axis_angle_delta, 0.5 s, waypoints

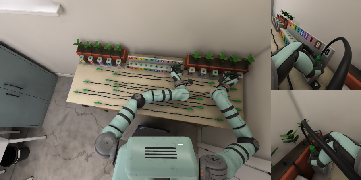R 628 -406 79, 93 6 -36, 9 -99 7, 9, tips 15 24 91, 15 55 92, 6 37 60. L 631 -88 63, 91 -28 -32, -32 -94 -9, 9, tips 16 -24 90, 15 -54 91, 5 -37 57. Base. Camera 195 42 940, 25 15 -96, 17 -98 -10

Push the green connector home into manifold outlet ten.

right position: 0.3 0.0 1.8; gripper: 0.9; thumb: 0.0 0.1 0.0; index: 0.0 0.0 0.0; middle: 0.0 0.0 0.1
left position: 0.3 -0.1 1.6; rotation: 0.08 -0.88 0.46 0.1; gripper: 0.8; thumb: -0.1 -0.1 0.0; index: 0.0 0.0 0.0; middle: 0.0 0.1 0.4
base: 0.0 0.0 0.0
